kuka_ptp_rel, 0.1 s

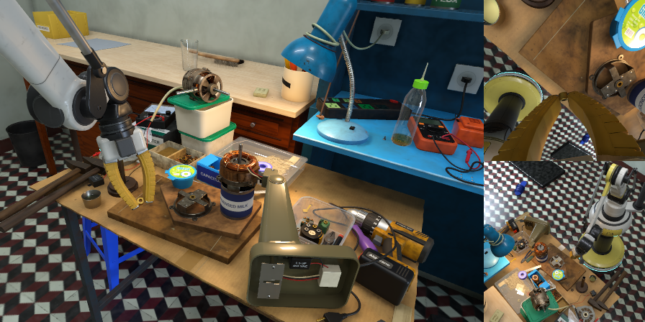R joints 29 32 145 -15 95 -46, 413 -287 83, -20 -19 -96, 30 -95 12, 13. Torso joints 23. Camera -196 -328 533, 83 -26 -49, -26 -96 6

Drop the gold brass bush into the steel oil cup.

PTP_REL {A1 -1.32, A2 -0.28, A3 -0.18, A4 2.41, A5 -1.46, A6 3.65}
GRIP(9.6)
